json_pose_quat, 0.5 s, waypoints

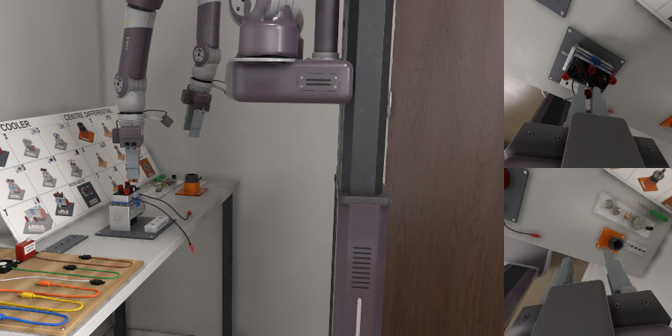R 322 -305 984, 24 -12 -96, 48 -85 22, 52. L 408 -43 900, 0 0 -100, 25 -97 0, 12. Base. Camera -41 1166 1159, 12 -97 -19, -99 -12 1
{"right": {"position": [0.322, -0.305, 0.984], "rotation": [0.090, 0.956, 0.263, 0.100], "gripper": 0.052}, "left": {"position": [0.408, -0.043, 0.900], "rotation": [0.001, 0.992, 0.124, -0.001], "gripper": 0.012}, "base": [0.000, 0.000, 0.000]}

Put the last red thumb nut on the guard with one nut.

{"right": {"position": [0.322, -0.304, 0.984]}, "left": {"position": [0.408, -0.044, 0.890], "rotation": [0.001, 0.992, 0.123, -0.001], "gripper": 0.002}}
